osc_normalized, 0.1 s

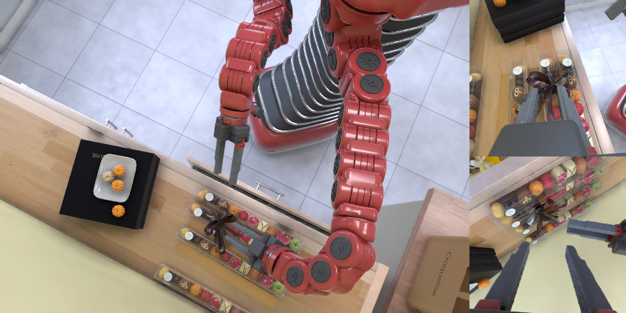R 480 443 170, 33 75 -57, -48 66 58, 50. L 495 587 124, 50 -52 -69, -72 -69 -1, 25. Camera 495 573 1029, -5 -19 -98, -97 24 1

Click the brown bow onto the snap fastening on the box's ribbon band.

[-0.003, -0.002, 0.002, 0.000, 0.000, 0.000, -0.24, -0.001, 0.001, 0.004, 0.000, 0.000, 0.000, -0.24]
